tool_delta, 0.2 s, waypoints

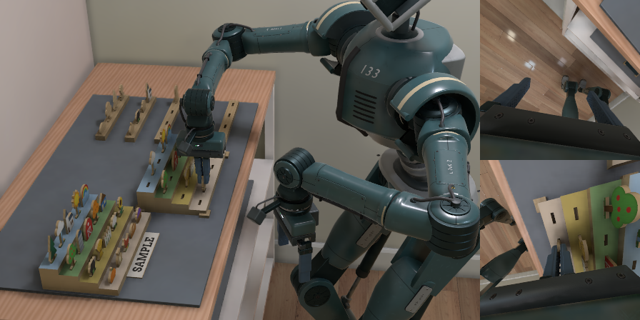R -115 1069 1633, 1 100 0, -99 1 15, 4. L 81 999 1234, 0 100 0, -29 0 96, 110. Base. Camera 1129, -1 53 85, 100 2 0

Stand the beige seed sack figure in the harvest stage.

R501500506500500500496 B500500500
